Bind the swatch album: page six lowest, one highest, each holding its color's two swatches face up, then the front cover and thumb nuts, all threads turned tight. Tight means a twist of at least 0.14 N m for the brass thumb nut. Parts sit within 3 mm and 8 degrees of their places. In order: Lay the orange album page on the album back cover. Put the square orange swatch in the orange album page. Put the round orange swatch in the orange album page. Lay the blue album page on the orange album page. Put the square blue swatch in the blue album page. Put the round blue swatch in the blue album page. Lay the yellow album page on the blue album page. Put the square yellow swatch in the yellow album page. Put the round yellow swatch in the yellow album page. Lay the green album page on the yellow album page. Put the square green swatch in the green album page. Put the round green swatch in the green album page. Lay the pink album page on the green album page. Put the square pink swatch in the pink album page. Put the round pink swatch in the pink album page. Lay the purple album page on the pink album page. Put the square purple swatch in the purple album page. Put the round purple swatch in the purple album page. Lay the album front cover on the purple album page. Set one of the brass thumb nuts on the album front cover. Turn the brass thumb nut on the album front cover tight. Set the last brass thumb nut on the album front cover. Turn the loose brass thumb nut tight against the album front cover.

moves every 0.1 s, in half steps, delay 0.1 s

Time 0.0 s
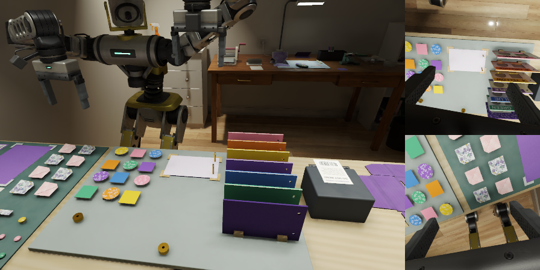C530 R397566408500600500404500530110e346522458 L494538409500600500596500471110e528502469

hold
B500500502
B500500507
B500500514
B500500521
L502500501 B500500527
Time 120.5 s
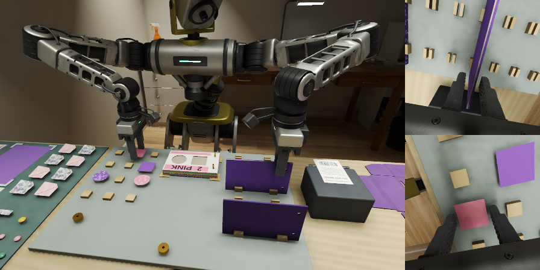C530 R441609410500600500487500401052e378525429 L542593364500600500513500599022e597526410

R500500500500500500483 L500500500500500500478
hold
hold
hold
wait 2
R500492500e501488503 L500494500
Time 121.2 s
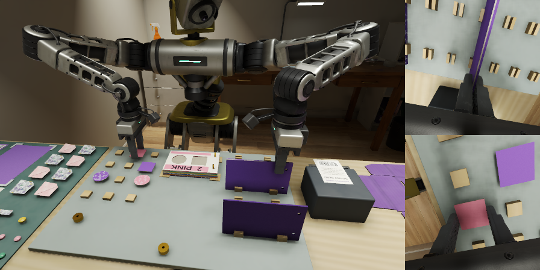C530 R441609410500600500487500401043e378525429 L542593364500600500513500599003e597526410

R503482499 L500488500
R515470496 L500478500
R530466492 L500470500e497482505
R557476483 L500456500e496480505
R581492474500498500500 L500442500e500480509
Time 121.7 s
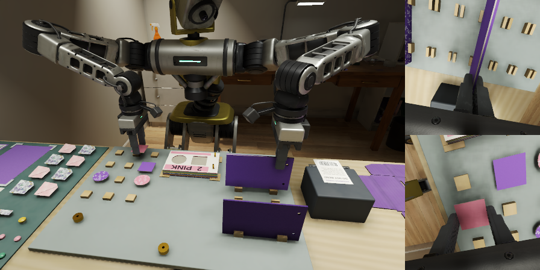C530 R446603408500600500487500401043e384520425 L542588364500600500513500599003e597523411

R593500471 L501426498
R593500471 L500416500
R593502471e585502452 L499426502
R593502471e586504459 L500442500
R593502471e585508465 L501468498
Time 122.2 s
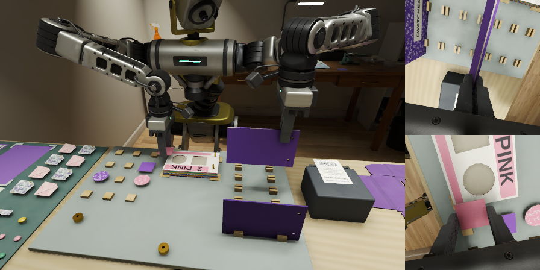C530 R474603399499600500488500401043e408520410 L542566364500600500513500599003e595517412

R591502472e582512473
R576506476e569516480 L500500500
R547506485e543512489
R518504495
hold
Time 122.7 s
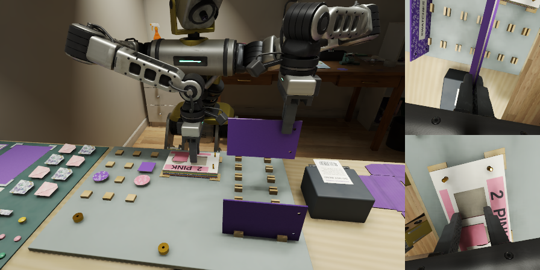C530 R490604394499600500488500401035e424523405 L542565364500600500513500599003e595517413

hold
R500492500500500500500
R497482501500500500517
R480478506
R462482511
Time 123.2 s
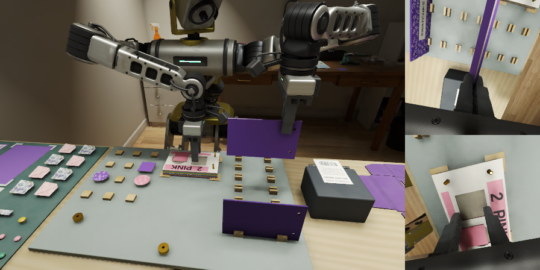C530 R488601395500600500488500401052e421522406 L542565364500600500513500599003e595517413

R449492513
R447504514
R464512511
R484512506
R496508503
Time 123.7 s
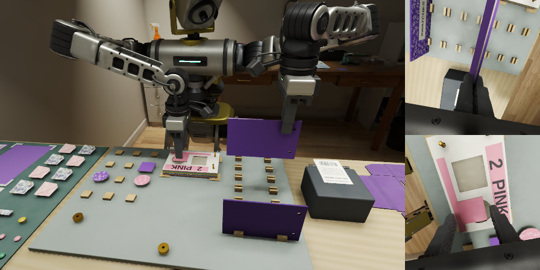C530 R478602398500600500488500401052e411521408 L542565364500600500513500599003e595517413

R500504500
hold
hold
hold
R500506500
R500512500e503500499
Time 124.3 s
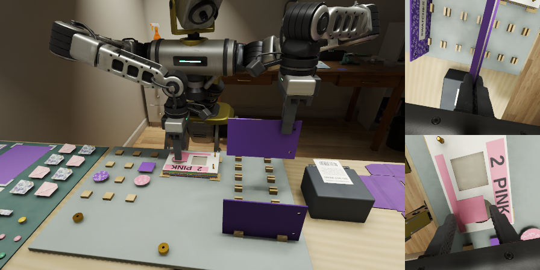C530 R478602398500600500488500401052e411522408 L542565364500600500513500599003e595517413

R500514500e503500499
R500512500
R500510500
R500508500
hold
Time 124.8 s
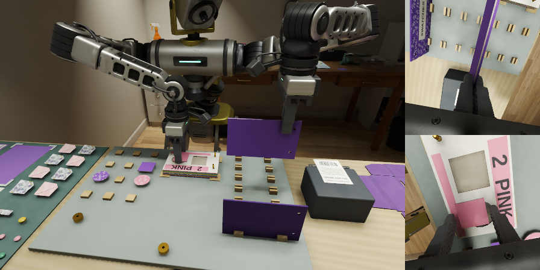C530 R478606398500600500488500401052e412523408 L542565364500600500513500599003e595517413

hold
R500500500500500500483
hold
hold
hold
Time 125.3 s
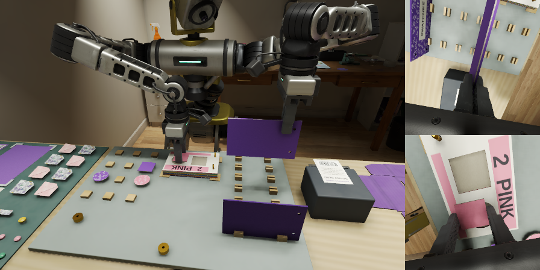C530 R478606398500600500488500401043e412523408 L542565364500600500513500599003e595517413

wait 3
R500498500
R500490500
R503484499
R513484495
R528488491
R546494487
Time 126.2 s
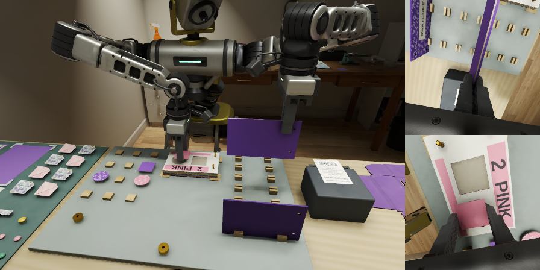C530 R481603397500600500488500401043e415522407 L542565364500600500513500599003e595517413

R554502484
R549510486e547508489
R536514489499500497500
R520512494
R507510499
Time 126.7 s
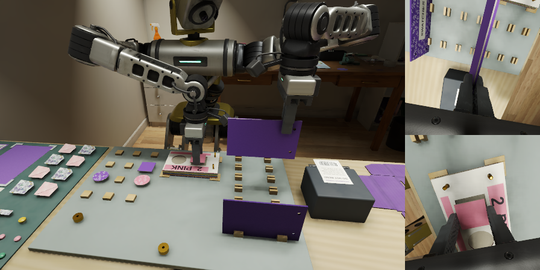C530 R492605393501600500488500401043e425524404 L542565364500600500513500599003e595517413

hold
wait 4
R501500498
hold
R501500498
hold
